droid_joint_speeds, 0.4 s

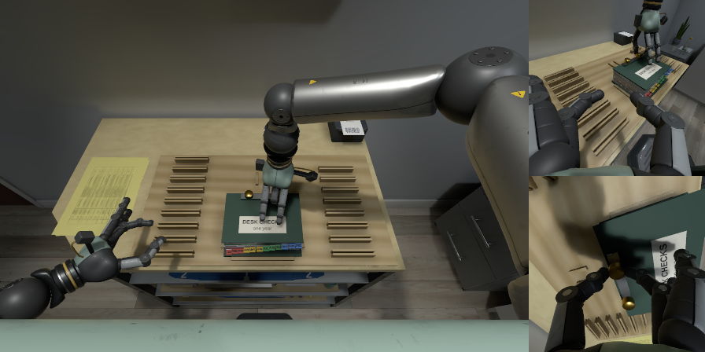R joints 90 14 -109 94 -71 -1 2, 495 -34 110, 0 0 -100, -98 21 0, 19, tips 0 -20 144, 23 85 142, 0 17 146, -23 85 142. L joints 11 96 -86 129 37 19 136, 348 263 172, 66 -69 -30, -72 -69 0, 38, tips 0 29 144, 23 -101 130, 0 -27 147, -23 -102 129. Torso joints 826. Base. Head 0 55. Camera 126 2 722, 57 0 -82, 0 -100 0

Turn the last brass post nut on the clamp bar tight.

[-0.01, 0.00, -0.01, 0.00, 0.02, 0.00, 1.73, 0.97, 0.000, 0.000, 0.000, 0.000, -0.006, 0.003, 0.000, 0.000, 0.000, 0.000, -0.013, 0.007, 0.00, -0.01, 0.00, -0.02, 0.00, 0.00, 0.00, 0.70, 0.000, 0.000, 0.000, 0.000, 0.000, 0.000, 0.000, 0.000, 0.000, 0.000, 0.000, 0.000, 0.005, 0.000, 0.000, 0.000, 0.00, 0.00]
